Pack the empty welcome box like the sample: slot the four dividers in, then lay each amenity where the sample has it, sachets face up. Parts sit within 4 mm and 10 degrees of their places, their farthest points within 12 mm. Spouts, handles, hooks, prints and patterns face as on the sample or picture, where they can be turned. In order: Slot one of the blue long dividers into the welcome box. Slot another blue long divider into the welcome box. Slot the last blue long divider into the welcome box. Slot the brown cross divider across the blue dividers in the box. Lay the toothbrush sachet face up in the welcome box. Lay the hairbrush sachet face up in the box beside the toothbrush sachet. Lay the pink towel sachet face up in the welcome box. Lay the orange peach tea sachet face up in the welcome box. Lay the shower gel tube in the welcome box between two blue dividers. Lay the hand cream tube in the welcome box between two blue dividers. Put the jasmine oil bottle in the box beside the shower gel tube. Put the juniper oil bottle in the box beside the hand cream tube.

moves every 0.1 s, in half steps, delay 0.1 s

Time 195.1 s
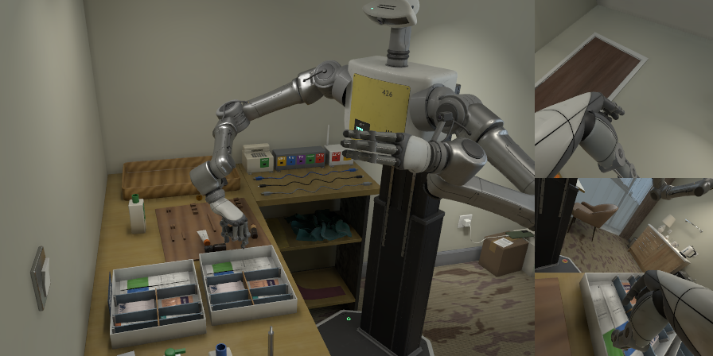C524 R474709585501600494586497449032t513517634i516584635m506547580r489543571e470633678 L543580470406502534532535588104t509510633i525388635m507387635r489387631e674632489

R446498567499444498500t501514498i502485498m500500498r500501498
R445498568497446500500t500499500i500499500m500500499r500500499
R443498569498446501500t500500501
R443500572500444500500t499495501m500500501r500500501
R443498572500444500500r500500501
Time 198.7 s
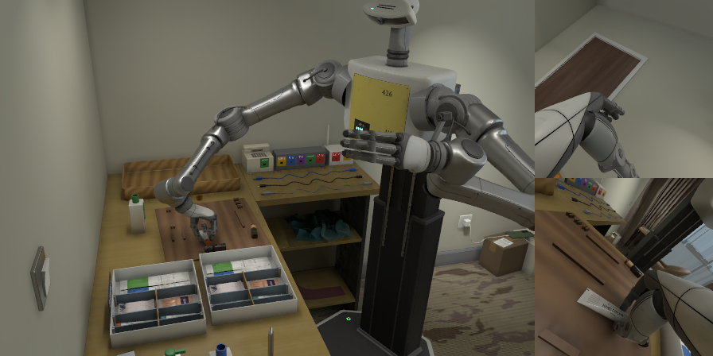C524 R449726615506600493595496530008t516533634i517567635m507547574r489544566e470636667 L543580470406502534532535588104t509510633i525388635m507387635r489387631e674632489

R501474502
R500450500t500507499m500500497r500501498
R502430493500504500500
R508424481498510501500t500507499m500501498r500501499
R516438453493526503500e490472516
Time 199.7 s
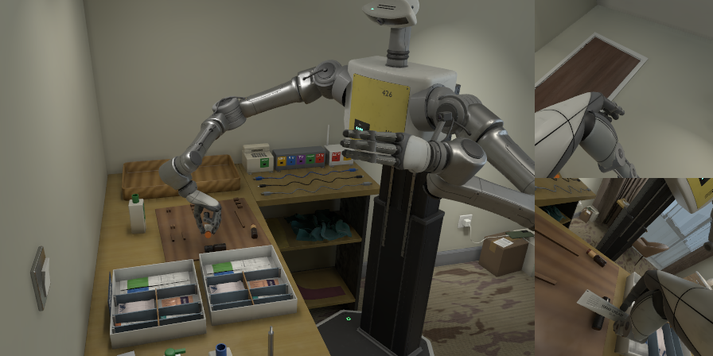C524 R454708594495598483600504493009t516533634i517567635m507548569r489545562e468630675 L543581470406502534532535588104t509510633i525388635m507387635r489387631e674632489

R529492415482552510500
R530492414484550508500e510520500
R529494415484550508500e511524494
R529494415482550510500e514532491
R529492415482550510500
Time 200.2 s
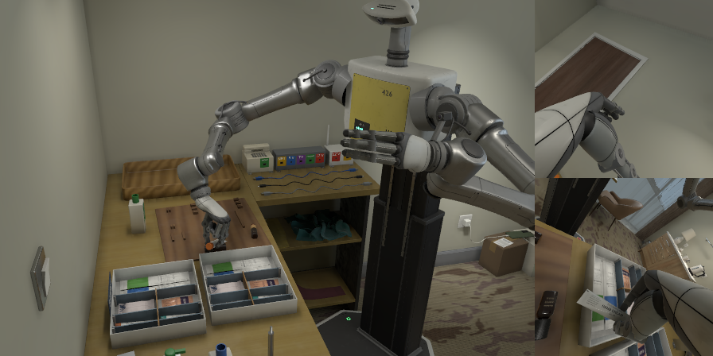C524 R460706572478595477586508450009t516533634i517567635m507548569r489545562e471636675 L543580470406502534532535588104t509510633i525388635m507387635r489387631e674632489

R530492414482550510500
R531492411482550510500
R532492409480550511500
R532490407480550511500
R532492407482550510500e587606419
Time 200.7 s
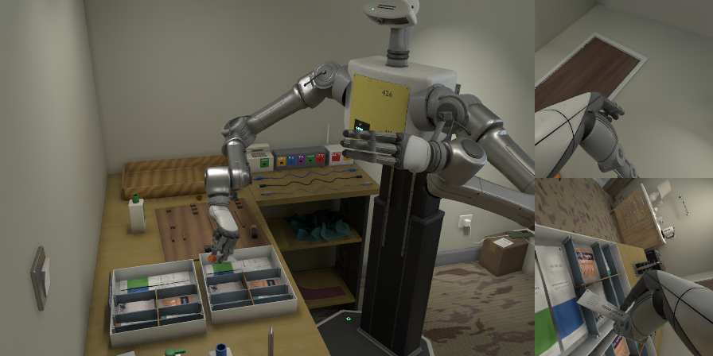C524 R467704549461589478556504417009t516533634i517567635m507548569r489545562e481654664 L543580470406502534532535588104t509510633i525388635m507387635r489387631e674632489

R531494405483548511500
R529500409486546511500
R520518440489532509500
R511534473
R503528497
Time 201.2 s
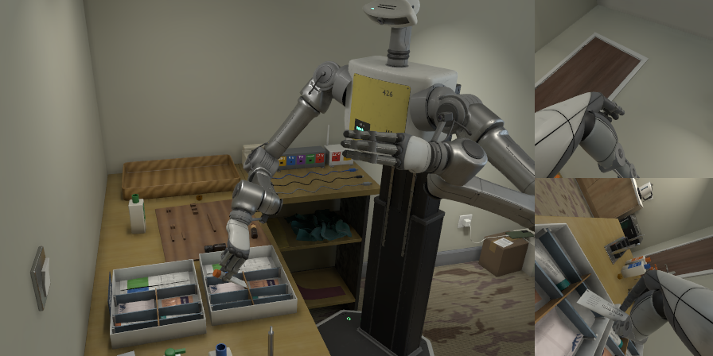C524 R472703529449585484525497403009t516533634i517567635m507548569r489545562e498670647 L543581470406502534532535588104t509510633i525388635m507387635r489387631e674632489

hold
hold
hold
R498514501497506497500
R496526501497510493500
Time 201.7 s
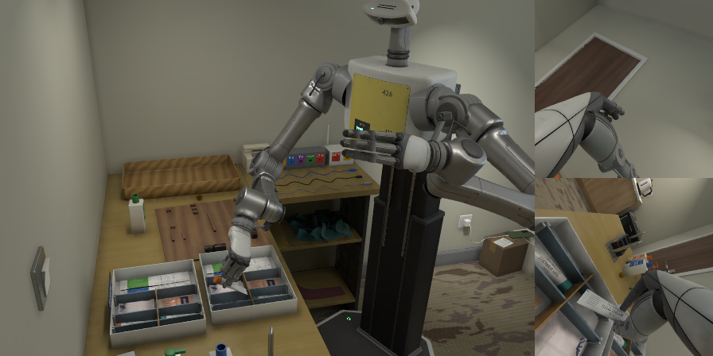C524 R473707529448584484524496403009t516533634i517567635m507548569r489545562e501672647 L543580470406502534532535588104t509510633i525388635m507387635r489387631e673632489

R497534503498508494500
R500532503
R501534504
R500530503
R500518503
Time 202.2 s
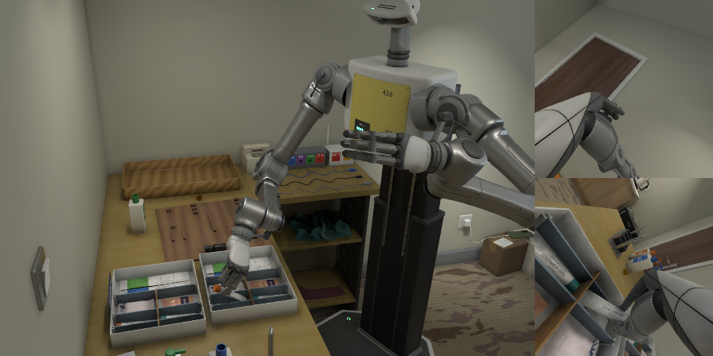C524 R472716529450586485519494402009t516533634i517567635m507548569r489545562e506675646 L543581470406502534532535588104t509510633i525388635m507387635r489387631e673632489

hold
hold
hold
Rt500504499i500497499
Rt500499500i500499500
Ri500501500
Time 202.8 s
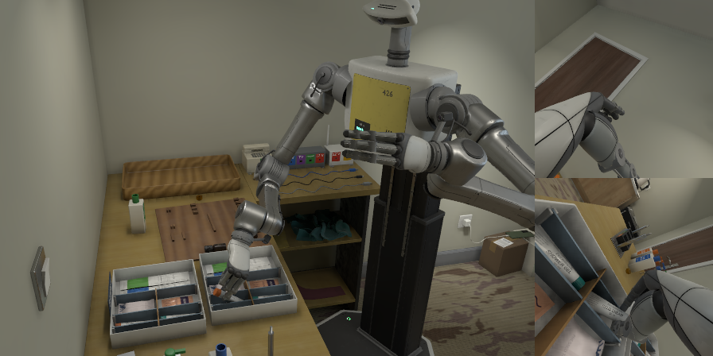C524 R472718528450585485519494402010t516532634i516568635m507548569r489545562e506675646 L543581470406502534532535588104t509510633i525388635m507387635r489387631e673632489

Rt500499500
Rt500499500i500501500
Ri500501500
Rt499495500i500505500m500500501
Ri500506500m500498504r500499504
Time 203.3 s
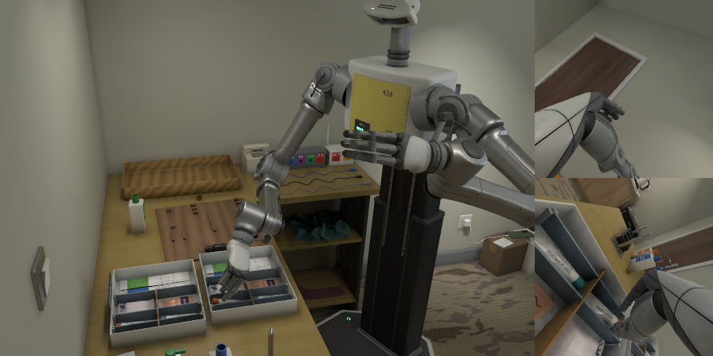C524 R472718528450585485519494402013t515530634i517570635m507548569r489545562e506675646 L543581470406502534532535588104t509510633i525388635m507387635r489387631e673632489

Rm500498505r500499506
Rm500500503r500498507
Rm500500504r500499505
Rr500499503
Rm500500502r500500502
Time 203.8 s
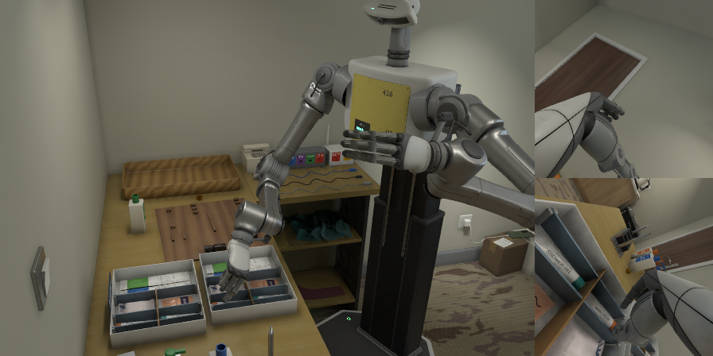C524 R472718528450585485519494402019t514526634i517575636m507546576r489543570e506675646 L543581470406502534532535588104t509510633i525388635m507387635r489387631e673632489

Rm500500502
Rm500500502
hold
Rm500500502
R501484504t500497500i500503500m500501502
R501458504t499494500i500506500
R505446525502502496500t499491500i500509500
R511456564502504490500t498489500i499511500
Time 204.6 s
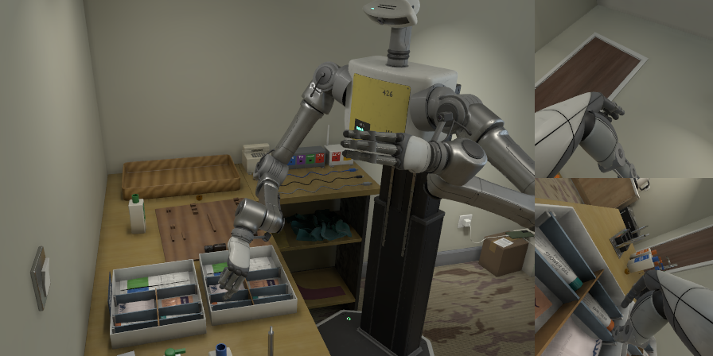C524 R472713529450585485519494402025t514522634i517579636m507547580r489543571e504674647 L543581470406502534532535588104t509510633i525388635m507387635r489387631e673632489

R518474601503504485500t498489500i499511500
R520488623505504481500t498489500i500511500
R522494632506506479500t498489499i500511500
R523498633508506481500t498489499i500511500
R523500633508506481500t498488499i500511499
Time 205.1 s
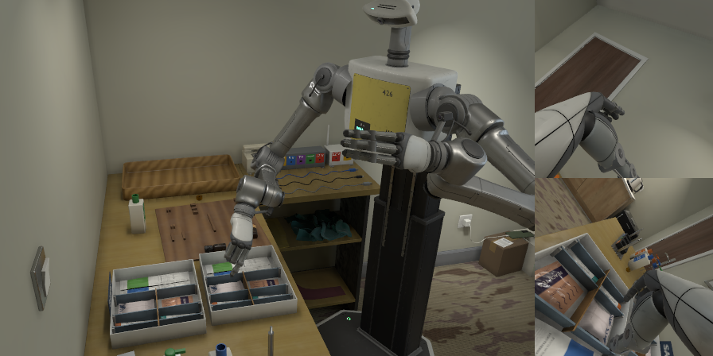C524 R477708553461591489515495401048t511507634i516595636m507547580r489543571e503674668 L543580471406502534532535588104t509510633i525388635m507387635r489387631e673632489

R523500633508504478500t498489500i500510500
R522500634508506478500t499493500
R522500634508506478500
R523500633506506479500
R523500633506506479500
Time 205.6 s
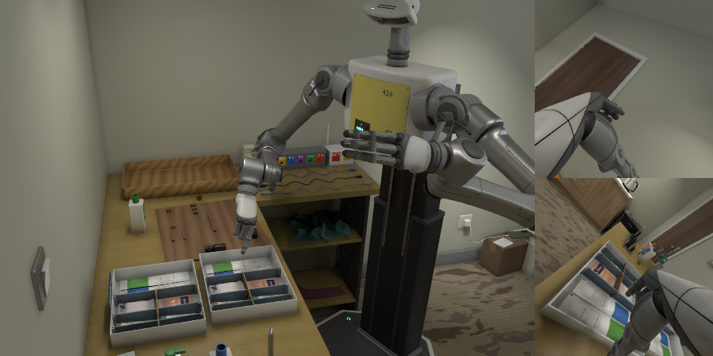C524 R483708586477597496510498400068t509494634i516609635m507547580r489543571e505667698 L543581470406502534532535588104t509510633i525388635m507387635r489387631e673632489

R523500633508506481500
R523500633508504478500
R522504629506504479500
R520512620506504482500e525416585
R516528590506504488500
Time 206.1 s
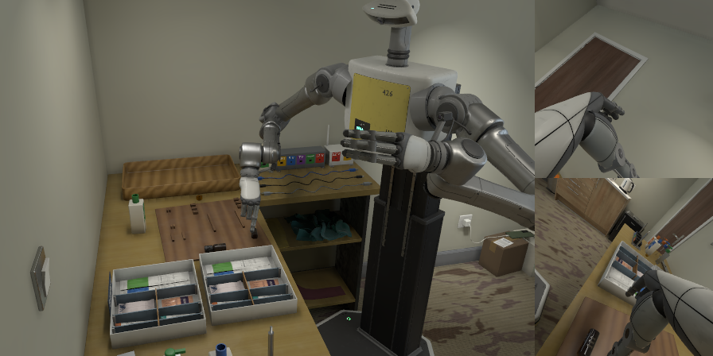C524 R490709622495600502505502400068t509494634i516609635m507547580r489543571e513643732 L543580470406502534532535588104t509510633i525388635m507387635r489387631e673632489

R509544546504502492500
R503544513
R500524500
hold
hold
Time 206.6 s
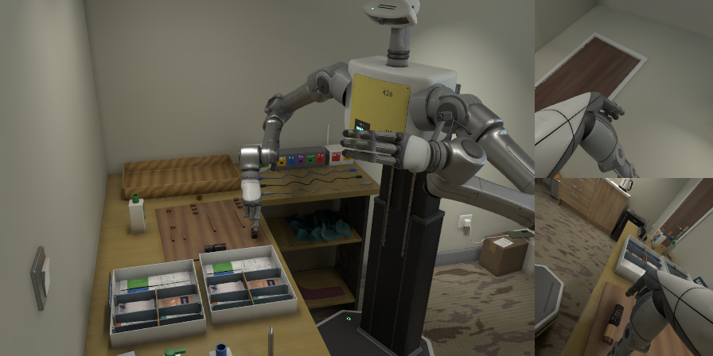C524 R491717631500600504504504400068t509493634i516609635m507547580r489543571e515643734 L542581470406502534532535588104t509510633i525388635m507387635r489387631e673632489

R503498503
hold
R501502502t500502500i500498500
R500516500501502502500t501505500i500495500
R500532500i500495500
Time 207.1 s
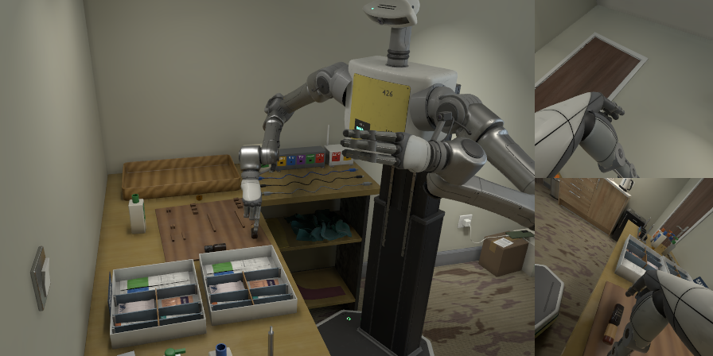C524 R492717631500600504504504400066t509495634i516607635m507547580r489543571e516643733 L543580470406502534532535588104t509510633i525388635m507387635r489387631e673632489

R501540502t501504500i500496500
R500536503t500503501i500497501
R500522503t500514501i500486501m500500498r500500498
R501508502t499500500i501500500m500500501r500500501
Rt500510500i501491500m500500499r500500499
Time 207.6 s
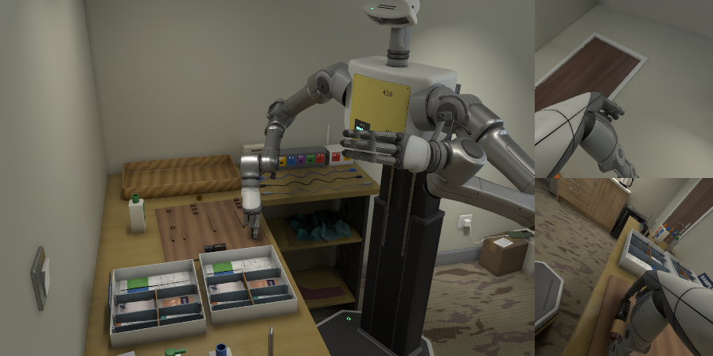C524 R491725631500600505503505400055t511502635i516599636m507547579r489543571e517647732 L543580470406502534532535588104t509510633i525388635m507387635r489387631e673632489

Rt499495499i500506499m500500501r500500501
Ri500503499
Rt499498499i499501499
Rt500505500i500493500m500500498r500500498
Rt500507501i500492501m500500496r500500497
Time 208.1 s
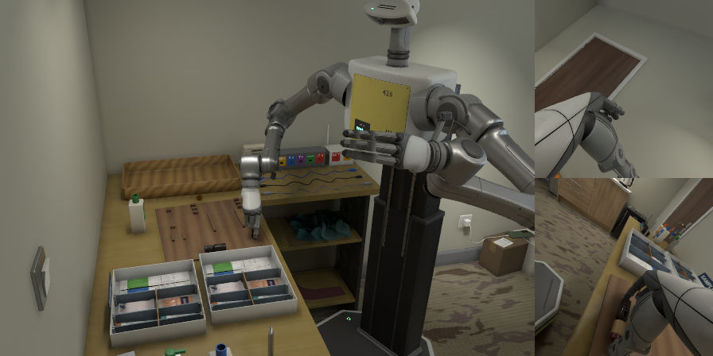C524 R491725631500600505503505400055t511502634i516599635m507547580r489543571e518647732 L543580470406502534532535588104t509510633i525388635m507387635r489387631e673632489

Rt500501500i500499500m500500501r500500501
Rt500501500i500499500r500500502
Rt500505500i500494500m500500501r500501500
Rt500507500i500492500m500500496r500500497
Rt500507500m500500496
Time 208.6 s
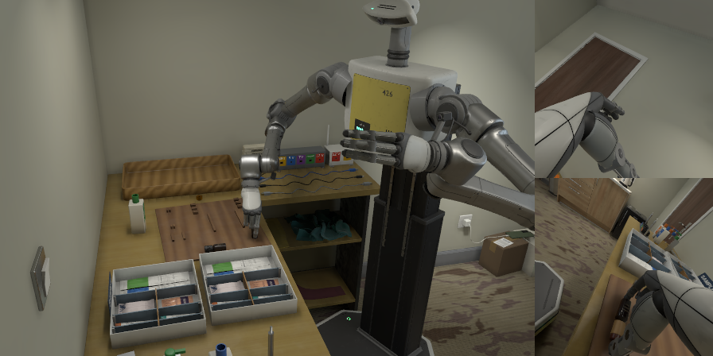C524 R491725631500600505503505400049t511505634i516594636m507547579r489544570e518647732 L543580470406502534532535588104t509510633i525388635m507387635r489387631e673632489

Rt500507500m500500497r500500497
Rt500507500m500500497r500500497
Rt500507500m500500497r500500497
Rt500507500m500500497r500500497
R501494502t500507500m500500497r500501497
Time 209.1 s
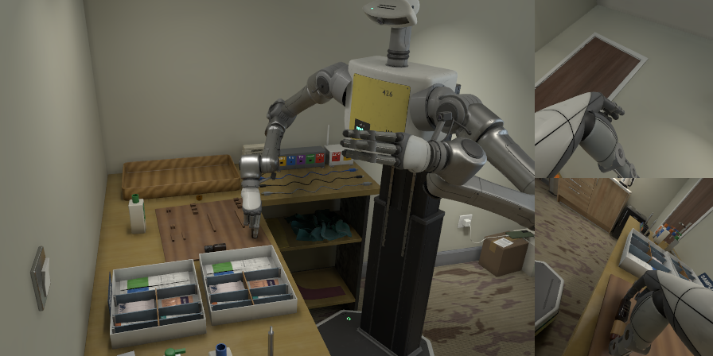C524 R491725631500600505503505400048t511506634i516593636m507547573r489544565e518647732 L543580470406502534532535588104t509510633i525388635m507387635r489387631e673632489

R501474502t500507500m500500497
R500450500t500507500m500501498r500501498
R504430492500496500500t500506500r500501499
R505424475498490501500t500506500m500501499
R509444441500474500500t500507500
